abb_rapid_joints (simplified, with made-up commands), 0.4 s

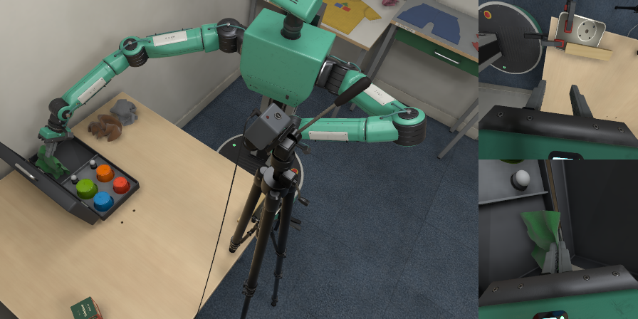R joints 74 56 -92 40 -79 39 -100, 757 -712 118, 56 -10 -82, 81 -13 57, 3. L joints 119 40 -124 133 -83 55 -13, 413 126 246, 2 -17 -98, 99 -12 4, 43. Torso joints 622. Base. Camera 1292 260 1418, -56 -17 -81, -43 90 11
T_ROB_R: MoveAbsJ [74.3,56.0,-92.1,40.4,-78.9,39.0,-99.7], v10, fine, tool0;
T_ROB_R: g_MoveTo 3.1;
T_ROB_L: MoveAbsJ [119.3,40.5,-124.3,133.0,-83.2,54.9,-12.9], v10, fine, tool0;
T_ROB_L: g_MoveTo 43.2;
Set_torso [621.5];
Set_base [0.0,0.0,0.0];

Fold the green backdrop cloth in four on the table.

T_ROB_R: MoveAbsJ [73.0,59.3,-93.3,46.4,-80.8,36.3,-95.9], v80, fine, tool0;
T_ROB_R: g_MoveTo 4.5;
Set_base [-0.2,0.1,0.0];
